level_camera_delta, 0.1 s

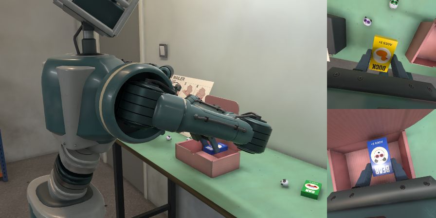R 177 424 1054, 42 86 28, 56 -1 -83, 47. L 7 373 1260, 0 100 0, 57 0 -82, 47. Base. Camera 504, 0 25 97, 100 1 0

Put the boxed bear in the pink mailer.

R502544500500499500498 L500500500500500500499 B500500500
